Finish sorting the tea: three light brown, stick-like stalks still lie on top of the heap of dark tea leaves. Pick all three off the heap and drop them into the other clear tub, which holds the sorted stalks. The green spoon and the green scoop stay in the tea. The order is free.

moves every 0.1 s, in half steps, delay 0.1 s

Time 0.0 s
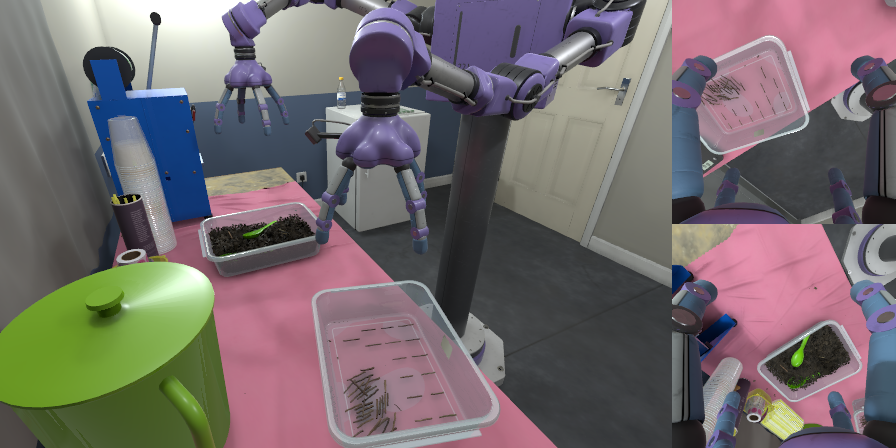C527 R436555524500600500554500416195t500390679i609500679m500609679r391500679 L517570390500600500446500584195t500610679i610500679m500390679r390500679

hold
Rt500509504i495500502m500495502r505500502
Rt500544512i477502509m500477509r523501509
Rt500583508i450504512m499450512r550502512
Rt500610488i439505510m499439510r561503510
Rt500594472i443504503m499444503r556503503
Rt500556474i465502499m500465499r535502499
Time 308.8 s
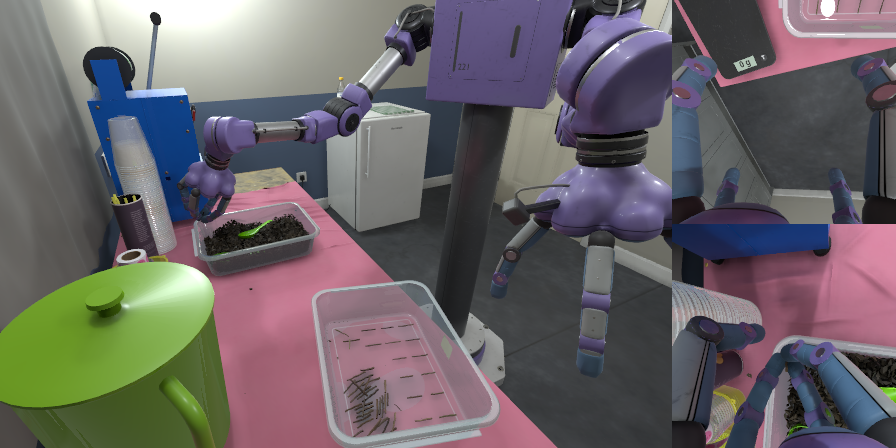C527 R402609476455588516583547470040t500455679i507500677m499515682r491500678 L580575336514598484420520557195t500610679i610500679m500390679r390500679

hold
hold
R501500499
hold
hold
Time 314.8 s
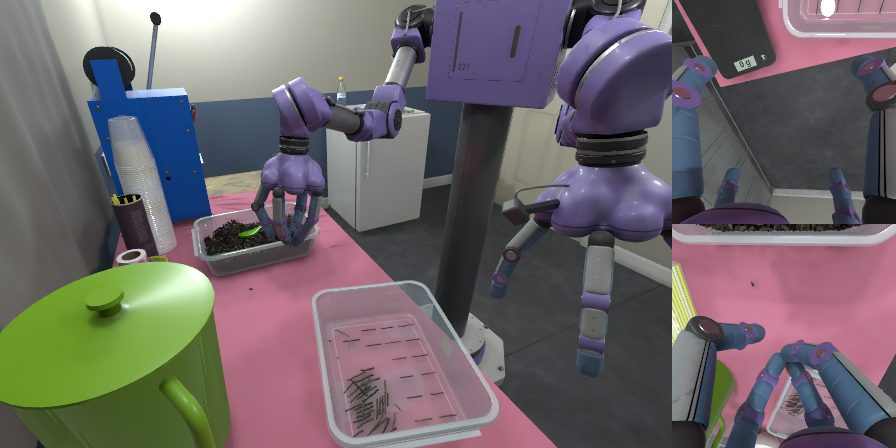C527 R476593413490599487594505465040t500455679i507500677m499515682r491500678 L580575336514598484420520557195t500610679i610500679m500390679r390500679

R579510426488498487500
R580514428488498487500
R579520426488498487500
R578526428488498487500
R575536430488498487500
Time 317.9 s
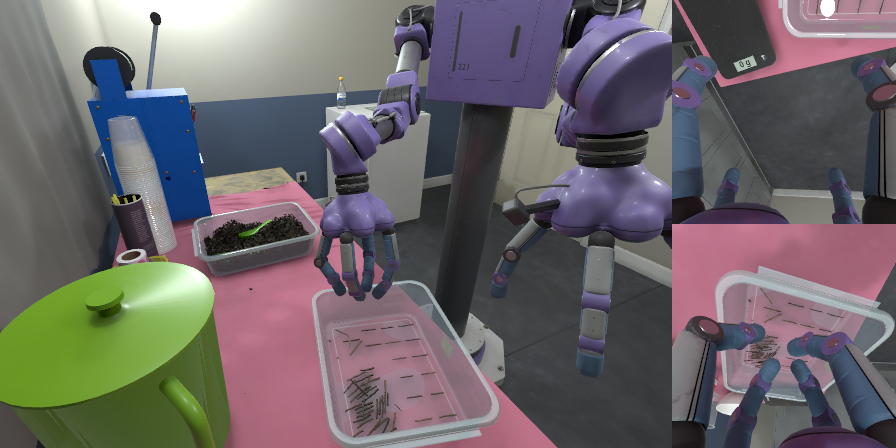C527 R512600382510595470593480468052t500455679i519500677m500527681r479500678 L580575336514598485420520557195t500610679i610500679m500390679r390500679

R505452514i507500501m500506499r494500500
R503484506i508500501m500506499r493500500
Ri509500502m500505499r492500501
Ri509500502m500502498r492500501
hold
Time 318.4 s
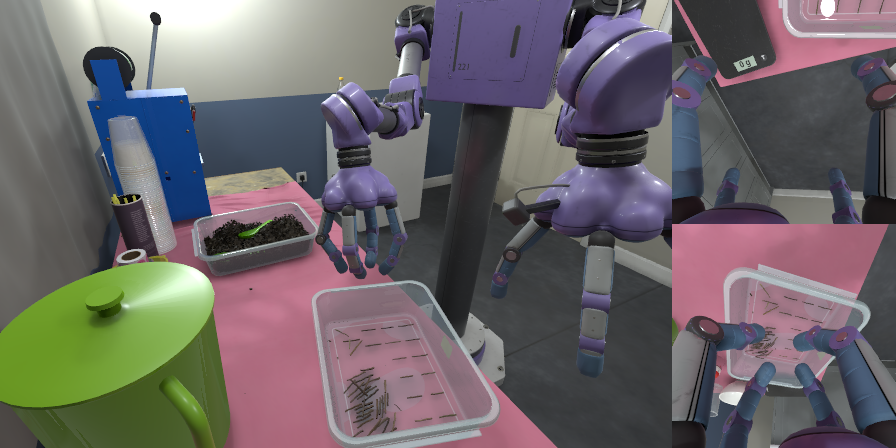C527 R513592385510595470593480468060t500455679i530500678m500535680r469500678 L580575336514598484420520557195t500610679i610500679m500390679r390500679

Rm500500499
R497498503
R488490514
R476478530
R462466545
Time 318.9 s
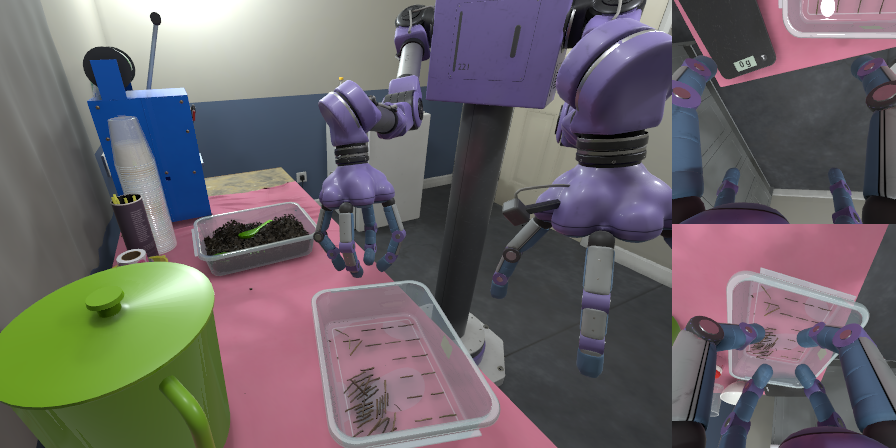C527 R511590387510595470593481468060t500455679i535500679m500535679r465500679 L580575336514598484420520557195t500610679i610500679m500390679r390500679

R455460554
R450456558
R453458558
R456462550
R467472538
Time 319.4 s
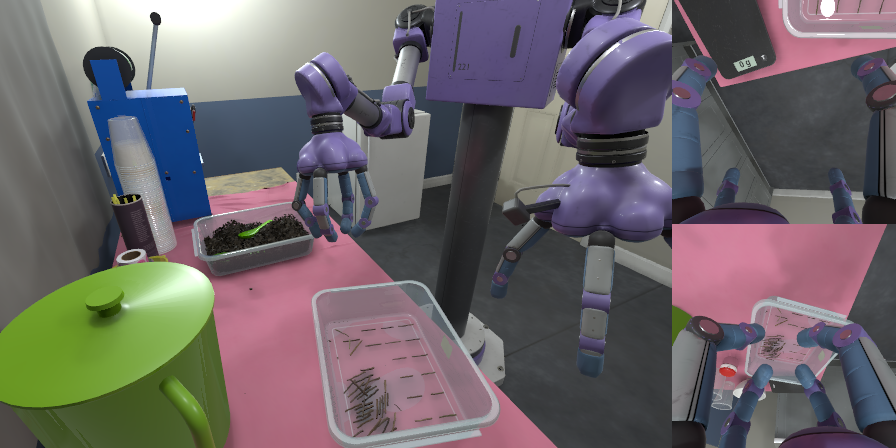C527 R500580400510595470593480468060t500455679i535500679m500535679r465500679 L580575336514598484420520557195t500610679i610500679m500390679r390500679

R482484522
hold
R499500501
hold
hold
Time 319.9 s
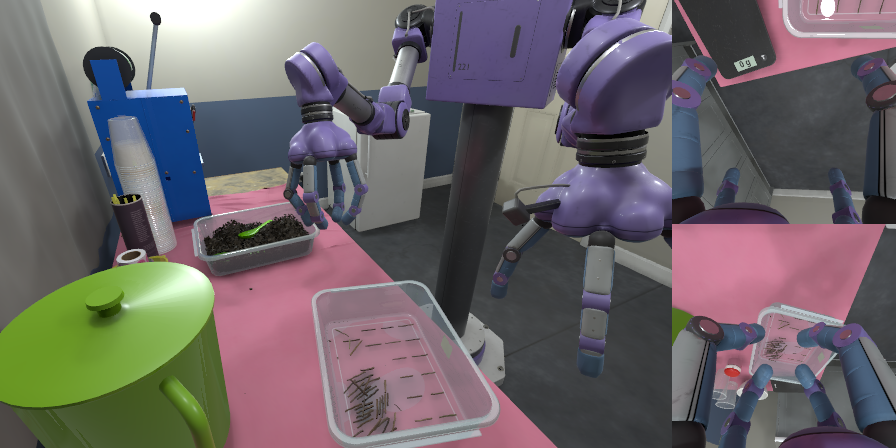C527 R496577404510595470593480468060t500455679i535500679m500535679r465500679 L580575336514598484420520557195t500610679i610500679m500390679r390500679

hold
hold
hold
hold
hold
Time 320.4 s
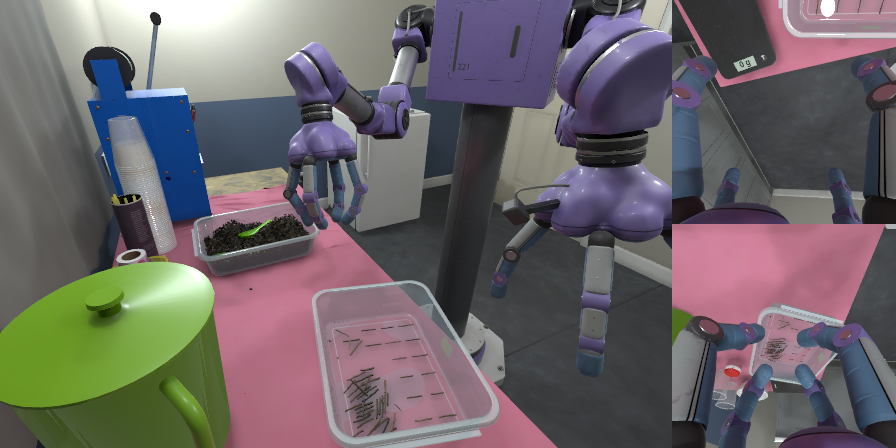C527 R496577404510595471593480468060t500455679i535500679m500535679r465500679 L580575336514598484420520557195t500610679i610500679m500390679r390500679

hold
hold
hold
hold
hold
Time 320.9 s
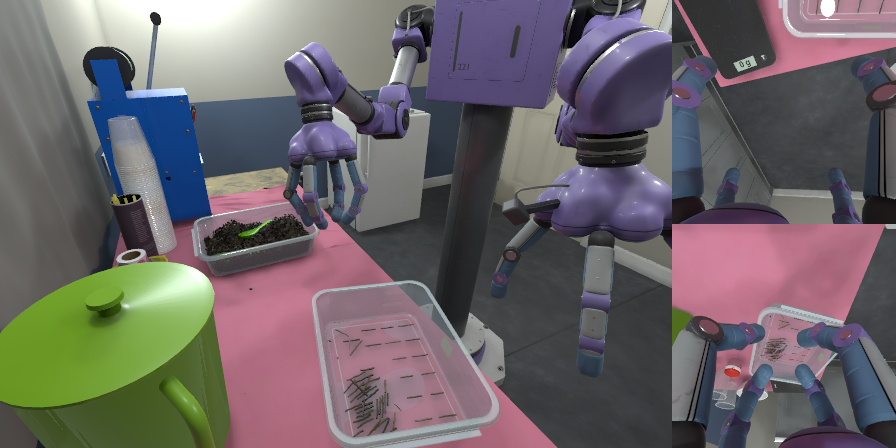C527 R496577404510595471593480468060t500455679i535500679m500535679r465500679 L580575336514598484420520557195t500610679i610500679m500390679r390500679

done
